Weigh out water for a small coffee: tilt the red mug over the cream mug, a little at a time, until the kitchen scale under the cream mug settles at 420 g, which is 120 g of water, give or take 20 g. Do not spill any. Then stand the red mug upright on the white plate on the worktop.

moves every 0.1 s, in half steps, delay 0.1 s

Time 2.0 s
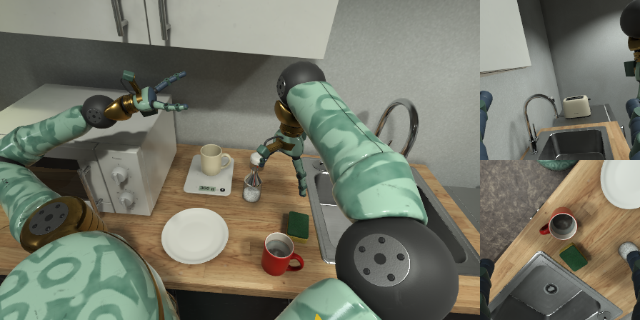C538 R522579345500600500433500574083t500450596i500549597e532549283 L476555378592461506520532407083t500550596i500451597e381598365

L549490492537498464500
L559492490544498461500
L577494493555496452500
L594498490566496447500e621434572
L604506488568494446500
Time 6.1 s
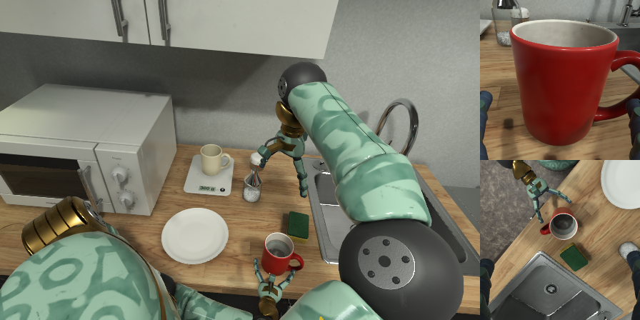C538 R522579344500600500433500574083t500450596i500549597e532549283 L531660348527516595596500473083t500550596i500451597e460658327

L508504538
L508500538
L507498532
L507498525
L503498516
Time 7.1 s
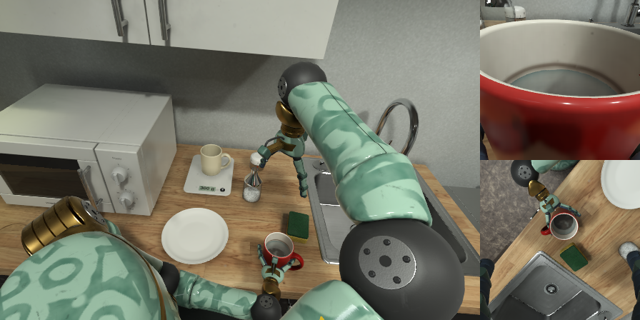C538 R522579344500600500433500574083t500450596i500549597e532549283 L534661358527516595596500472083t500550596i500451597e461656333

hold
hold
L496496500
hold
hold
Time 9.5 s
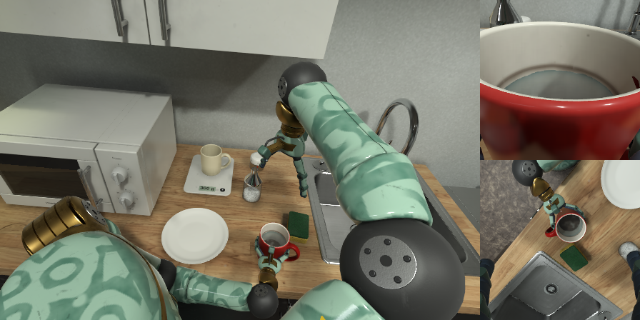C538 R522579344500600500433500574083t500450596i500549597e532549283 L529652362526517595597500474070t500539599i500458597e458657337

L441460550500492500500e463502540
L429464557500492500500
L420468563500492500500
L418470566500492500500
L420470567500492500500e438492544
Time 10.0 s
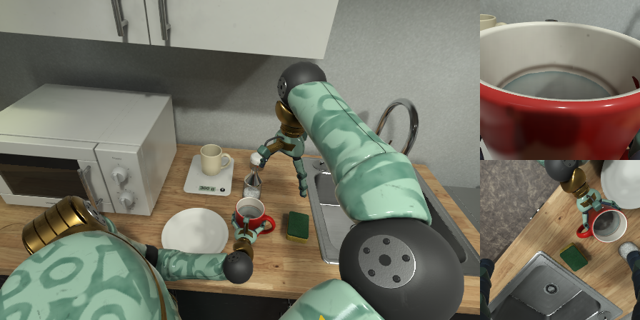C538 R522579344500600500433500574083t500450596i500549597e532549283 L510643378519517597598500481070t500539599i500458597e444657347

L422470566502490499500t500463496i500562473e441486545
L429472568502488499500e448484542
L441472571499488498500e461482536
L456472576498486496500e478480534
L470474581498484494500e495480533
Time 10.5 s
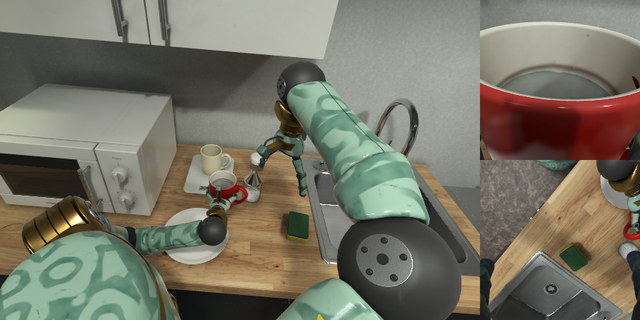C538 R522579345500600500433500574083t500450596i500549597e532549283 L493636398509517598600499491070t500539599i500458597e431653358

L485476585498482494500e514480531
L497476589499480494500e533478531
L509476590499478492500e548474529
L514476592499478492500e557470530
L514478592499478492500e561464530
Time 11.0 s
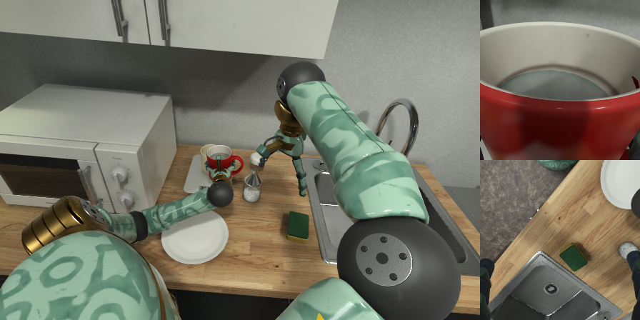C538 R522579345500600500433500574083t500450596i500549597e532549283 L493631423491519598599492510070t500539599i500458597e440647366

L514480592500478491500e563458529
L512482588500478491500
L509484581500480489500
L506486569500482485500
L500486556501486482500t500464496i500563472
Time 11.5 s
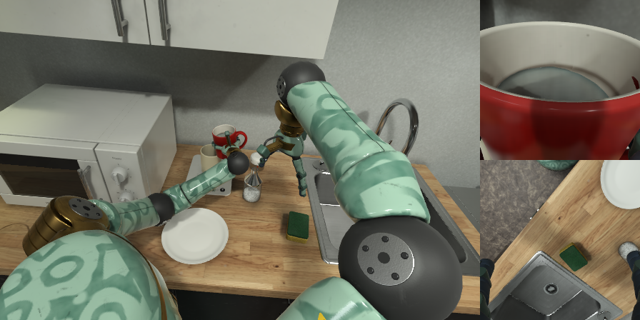C538 R522579345500600500433500574083t500450596i500549597e532549283 L495627446475521594594483529070t500539599i500458597e454635372

L493490540502490480500
L489494524502494480500
L486498513502496480500
L486498502503498481500
L488498497502500484500
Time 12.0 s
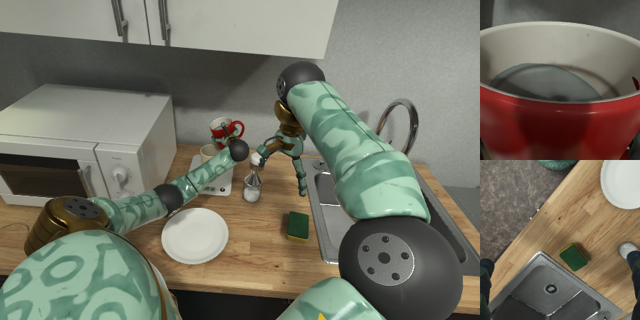C538 R522579345500600500433500574083t500450596i500549597e532549283 L492627454473525593587466534070t500539599i500458597e457632374

L491496495500500489500
L495498493500500496500
hold
hold
L498494496t500465497i500564472
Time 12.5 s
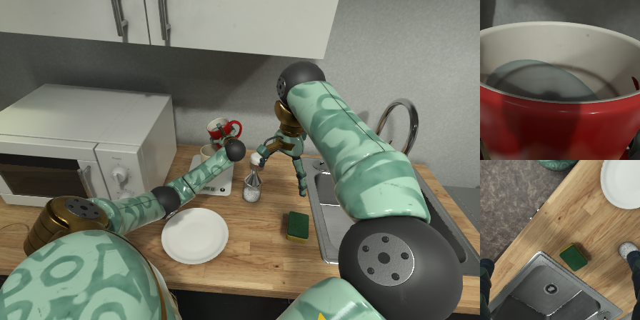C538 R522579345500600500433500574083t500450596i500549597e532549283 L491628453475526593586461534070t500539599i500458597e455633373

hold
hold
hold
L501494493
hold
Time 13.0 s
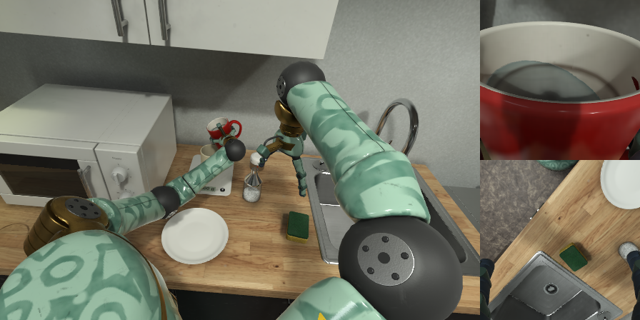C538 R522579345500600500433500574083t500450596i500549597e532549283 L491627453474526593586461534070t500539599i500458597e455633373

hold
Lt500466497i500565471
hold
hold
hold
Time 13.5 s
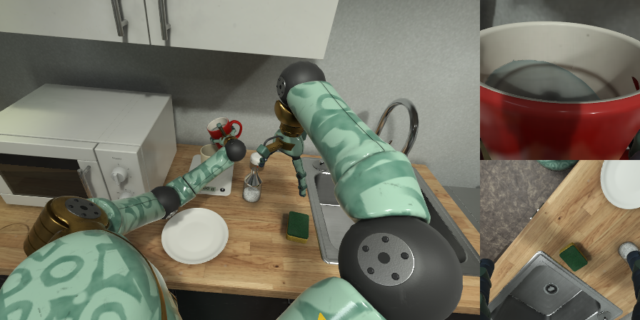C538 R522579345500600500433500574083t500450596i500549597e532549283 L491627453475526593586461534070t500539599i500458597e455633373

hold
hold
hold
L499496494500500496500
L500494496502500484500
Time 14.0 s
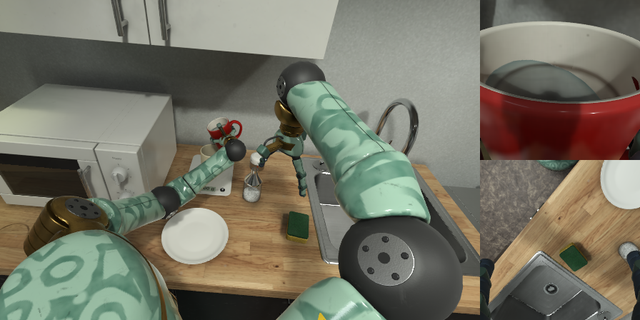C538 R522579345500600500433500574083t500450596i500549597e532549283 L491627453475526593585461534070t500539599i500458597e455633373

L504494498503500471500
L504500498504500463500e500500500
L503506497505500461500
L499508498504500463500
L498508496504500463500
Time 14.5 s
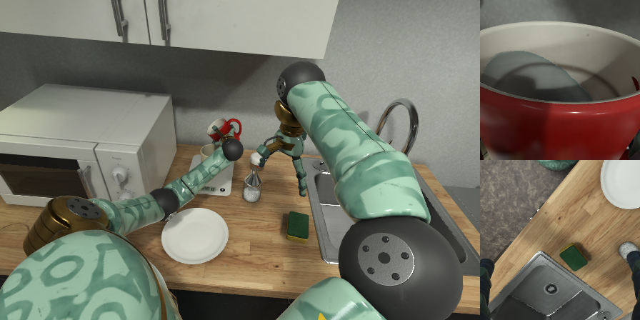C538 R522579345500600500433500574083t500450596i500549597e532549283 L492629454483530594569435532070t500539599i500458597e454635372

L498506494503498462500
L498504494504500463500
L498500496502500475500
L498500496502500488500t500458489i500561471
L500496496502500495500
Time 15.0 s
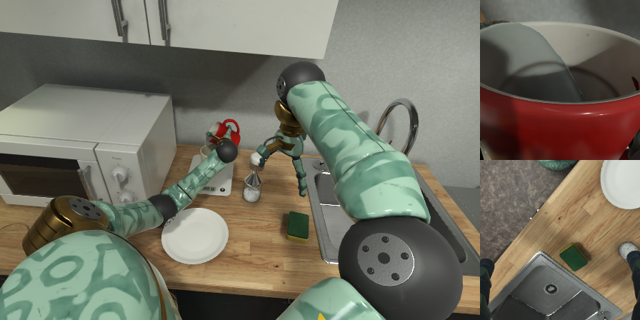C538 R522579345500600500433500574083t500450596i500549597e532549283 L492631454491531595550419531070t500538599i500457596e453638370

L500496496500500496500
L498496496499500494500
L498496494499500494500t500463490i500564473
L498496494502500495500
L498498496502500495500
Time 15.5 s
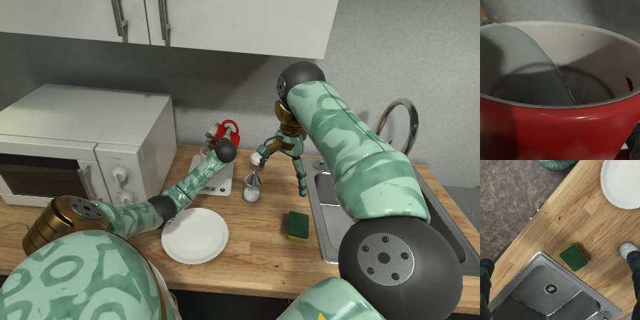C538 R522579345500600500433500574083t500450596i500549597e532549283 L492631454492530595546417530070t500535598i500454595e453639370

hold
hold
hold
hold
L498494494500500496500
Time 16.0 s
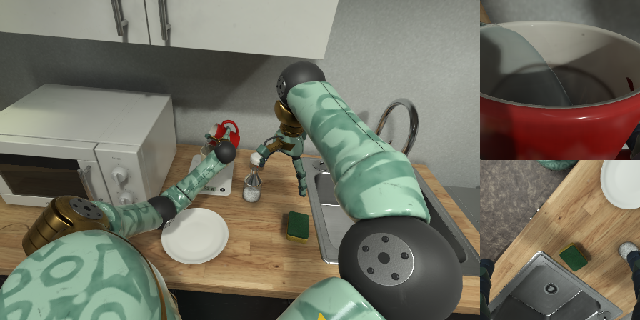C538 R522579345500600500433500574083t500450596i500549597e532549283 L492631454493530595545416530070t500535598i500455595e453639370

L498494494501500493500
L498494496500500491500
L498494496500500491500
L498494496500500491500
L498494494500500491500
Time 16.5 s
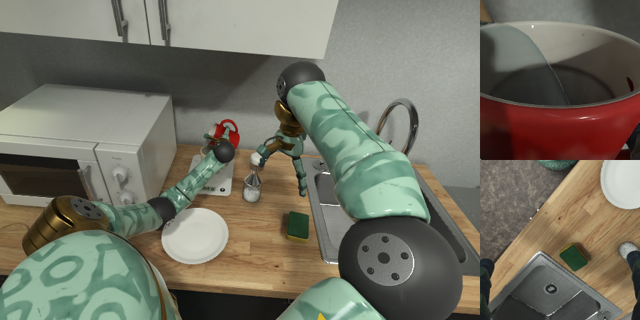C538 R522579345500600500433500574083t500450596i500549597e532549283 L492631454495530595539413530070t500535598i500455595e453640369

L498494494500500491500
L498494496500500491500
L498494496500500491500
L498494496501500493500
hold
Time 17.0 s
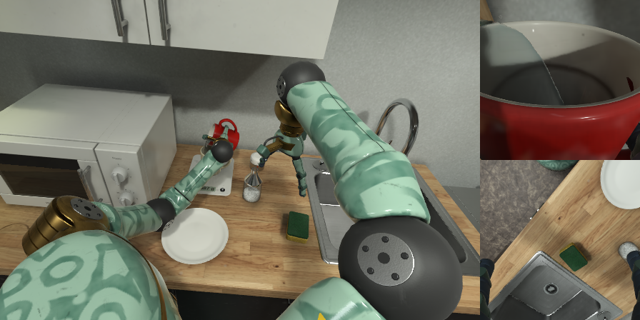C538 R522579345500600500433500574083t500450596i500549597e532549283 L492631454497530595532410529070t500535598i500455595e453640369

L498496496501500497500
hold
hold
hold
hold
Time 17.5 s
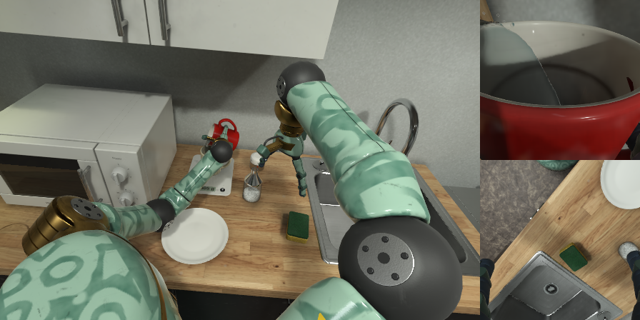C538 R522579345500600500433500574083t500450596i500549597e532549283 L491631454498530595531410529070t500535598i500455595e452640368

L502498495498500516500
L503498497498500531500
L498494496496500537500e502484514
L494488496496500537500
L491482495496500537500
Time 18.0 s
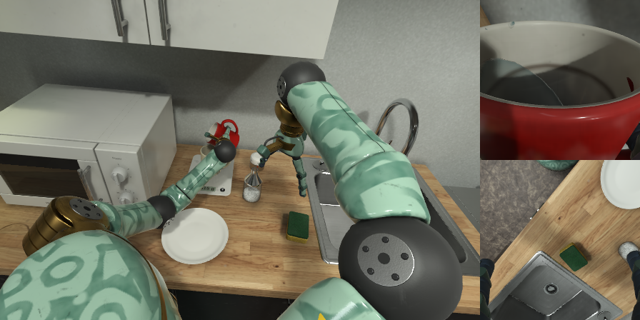C538 R522579345500600500433500574083t500450596i500549597e532549283 L491630454490531595553421531070t500535598i500455595e453638371

L491478495496500537500
L493480494498500536500
L496484495498500536500
L496488495496500537500
L496494495497500534500
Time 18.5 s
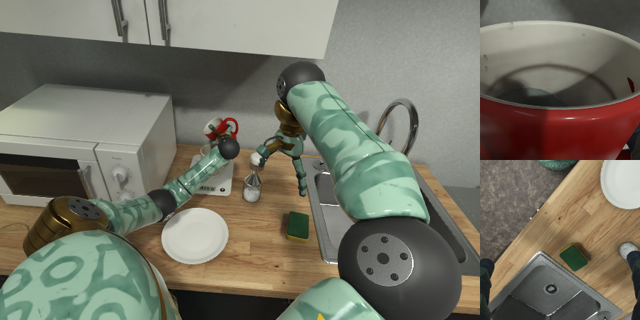C538 R522579345500600500433500574083t500450596i500549597e532549283 L489627453480529594576444533070t500535598i500455595e453635373

L498496496498500520500
L498496496499500507500
hold
hold
L500496496
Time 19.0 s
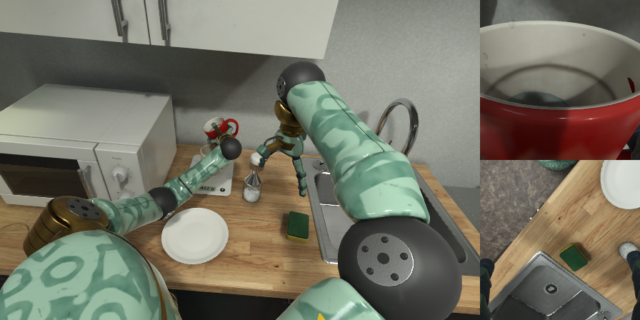C538 R522579345500600500433500574083t500450596i500549597e532549283 L489627453477527593581452534070t500536598i500455595e453634373

hold
hold
hold
L500494496501500502500
L503494497501500506500
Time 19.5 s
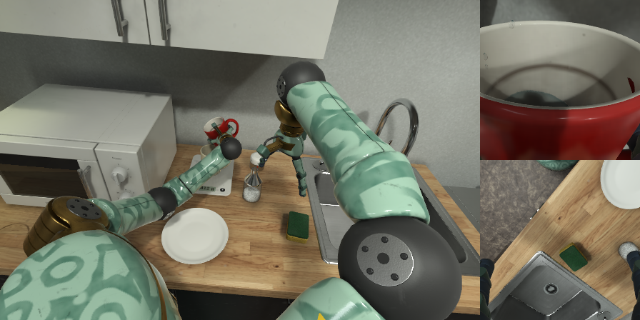C538 R522579345500600500433500574083t500450596i500549597e532549283 L489627453477527593581452534070t500536598i500455595e453634373

L507492497498500512500
L510492498498500516500
L512494497499500522500
L514498492499502527500
L514498481497504528500
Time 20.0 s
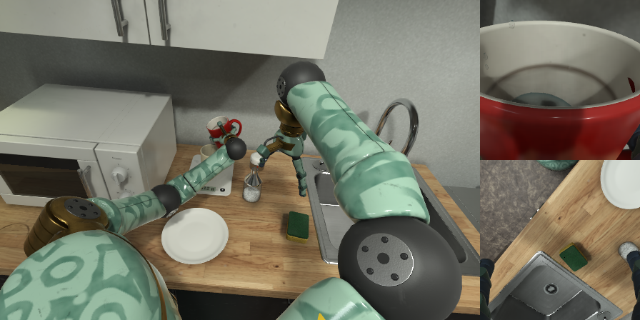C538 R522579345500600500433500574083t500450596i500549597e532549283 L492626453473524593588468534070t500536598i500455595e456632374

L512498467497506528500e495504498
L507498447499510527500
L503498431500514524500
L499498413502518519500
L496498399500520515500
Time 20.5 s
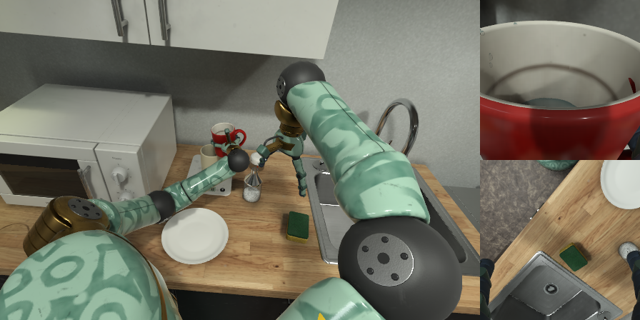C538 R522579345500600500433500574083t500450596i500549597e532549283 L494627439478519596596489524070t500536598i500456595e450639371

L491500393501520513500
L486506393500520511500e450534476
L483514394502520510500e451532471
L477522397501518508500e456542454
L470530400500516504500e453544446
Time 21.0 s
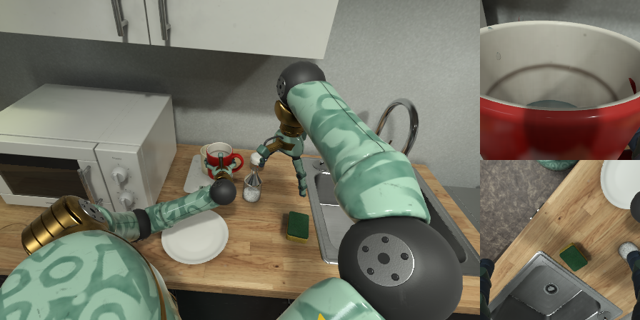C538 R522579345500600500433500574083t500450596i500549597e532549283 L491630411495517598600499506070t500536598i500456595e436650362

L465536404501514502500e444534450
L460542408501512502500e435522456
L460546413500512500500
L464550422500512500500
L470552430500510500500
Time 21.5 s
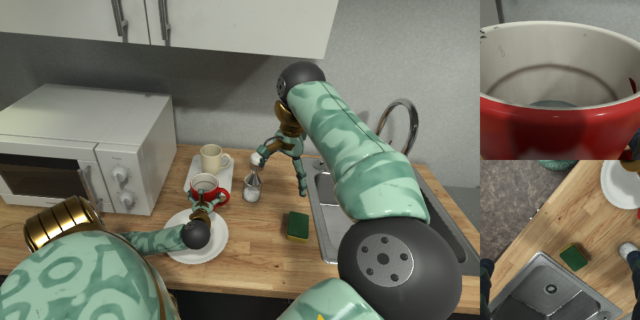C538 R522579345500600500433500574083t500450596i500549597e532549283 L481642388507517598600500493070t500536598i500456595e419656349

L476552445500506500500
L480550459500504500500
L488546472500504500500
L494540485
L497530493
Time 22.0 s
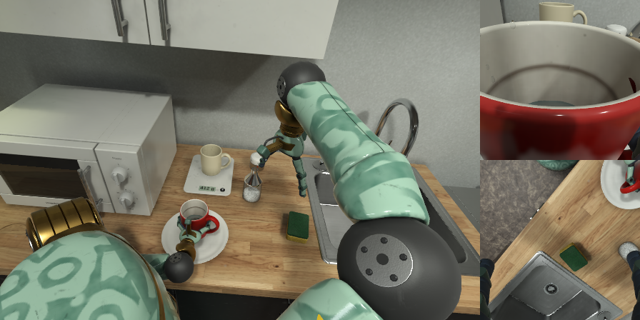C538 R522579345500600500433500574083t500450596i500549597e532549283 L477656378511517598599500489070t500536598i500456595e410656342

L498522496
L499512498
L499504498
hold
hold
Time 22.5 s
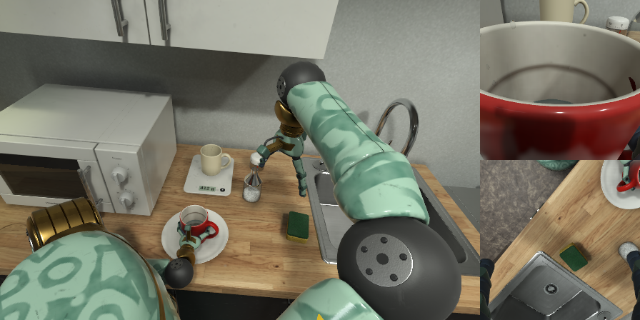C538 R522579345500600500433500574083t500450596i500549597e532549283 L477659378511517598599500489070t500536598i500456595e409656341

L501500497t500479499i500539497
Lt500501500i500501500
Lt500502500i500498500
Lt500503500i500496500
Lt500508500i500494500
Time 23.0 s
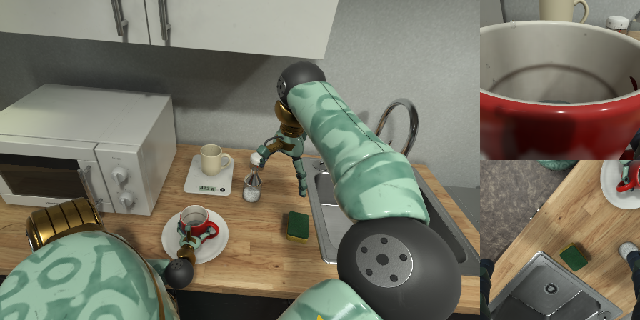C538 R522579345500600500433500574083t500450596i500549597e532549283 L477659378511517598599500489076t500540597i500452595e410656341

Lt500510499i500496501
Li500499502
Li500502502
Li500504502e502494521
Li500504502e506486543
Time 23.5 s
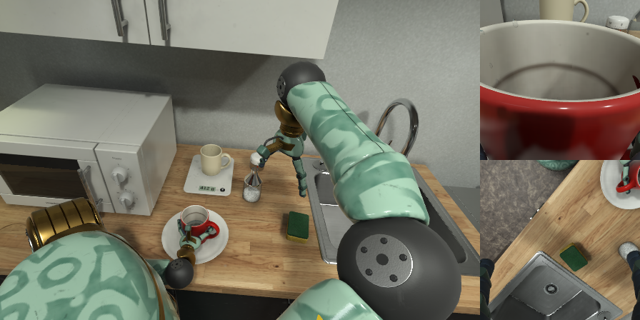C538 R522579344500600500433500574083t500450596i500549597e532549283 L477659378511517598599500489083t500550596i500449596e410656343

Le510482552
L499498498i500503501e511480552
L498498494i500503501e509488531
L497498488e503500503
L496498476i500501500e501508487
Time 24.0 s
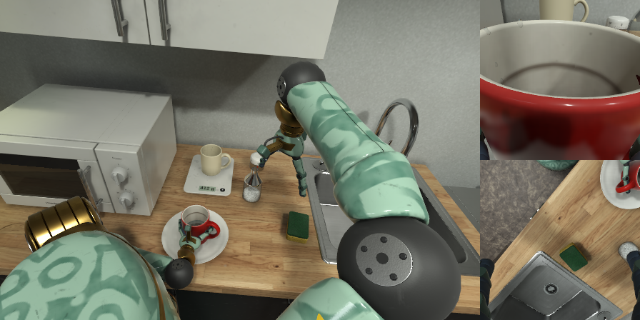C538 R522579345500600500433500574083t500450596i500549597e532549283 L477659377511517598599500489083t500550596i500452597e411652352

L496496465i500499500
L494492457i500498499
L496490450
L494478446
L493462444
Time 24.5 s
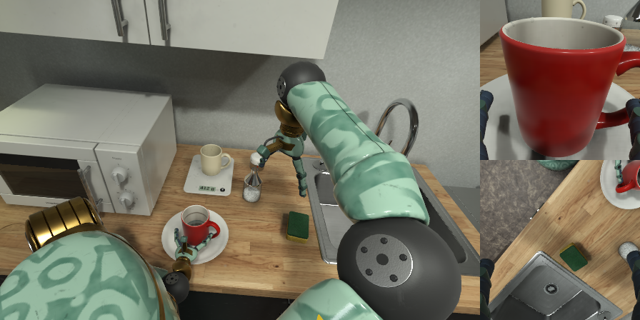C538 R522579345500600500433500574083t500450596i500549597e532549283 L475657366511517598599500489083t500550596i500451597e412655346

L493450449
L494444457
L497452468e524510490
L498466479e522506499
L497482488e514504503
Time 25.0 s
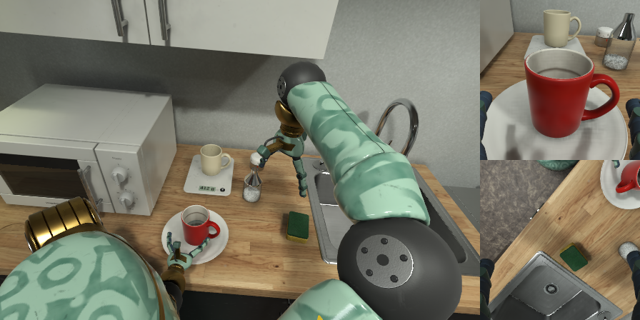C538 R522579344500600500433500574083t500450596i500549597e532549283 L474645356511517598599500489083t500550596i500451597e417658341

hold
L498498496
L499498498
hold
hold
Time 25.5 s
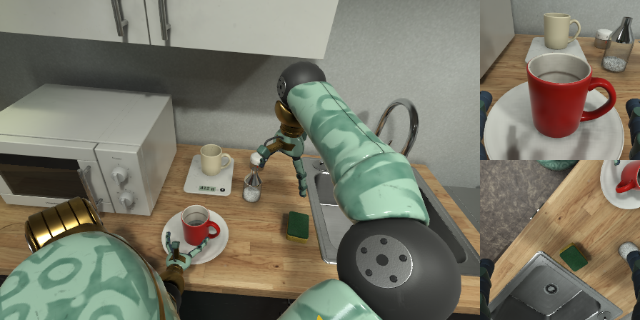C538 R522579344500600500433500574083t500450596i500549597e532549283 L474644356511517598599500489083t500550596i500451597e418659341

hold
L498500501
hold
L499500498
hold
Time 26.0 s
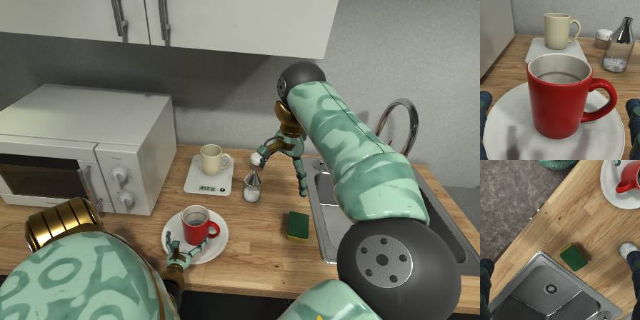C538 R522579345500600500433500574083t500450596i500549597e532549283 L474644356511517598599500489083t500550596i500451597e417659341

hold
hold
hold
hold
hold
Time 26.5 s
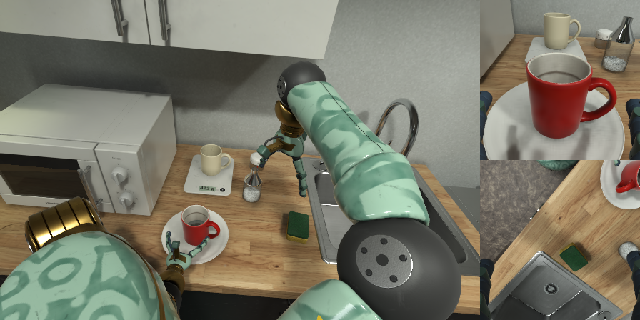C538 R522579344500600500433500574083t500450596i500549597e532549283 L474644356511517598599500489083t500550596i500451597e417659341

hold
hold
hold
hold
hold
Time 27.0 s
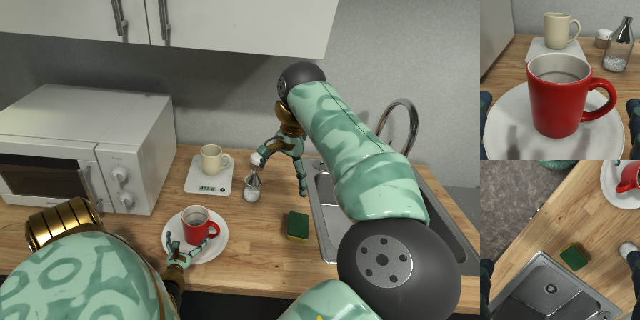C538 R522579344500600500433500574083t500450596i500549597e532549283 L474644356511517598599500489083t500550596i500451597e417659341

hold
hold
hold
hold
hold
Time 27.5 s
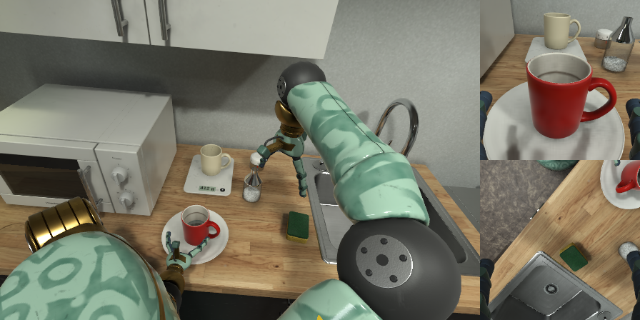C538 R522579344500600500433500574083t500450596i500549597e532549283 L474644356511517598599500489083t500550596i500451597e417659341

done
